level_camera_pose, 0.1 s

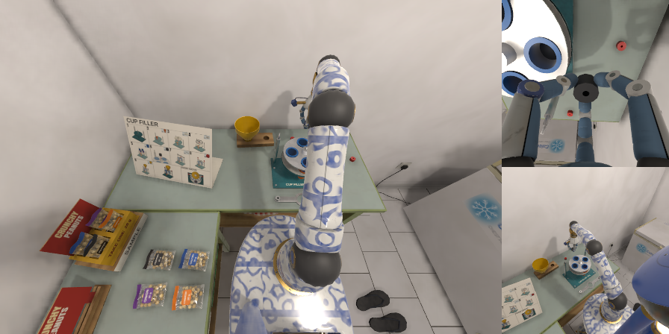R 266 533 616, -1 100 0, 43 0 90, 26, tips 0 -19 146, 18 10 146, -20 11 146. Base. Camera 757, 0 82 57, 100 0 0
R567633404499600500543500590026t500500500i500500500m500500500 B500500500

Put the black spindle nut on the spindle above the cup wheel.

R567632403499600500537500593011t500512495i483492492m516491492
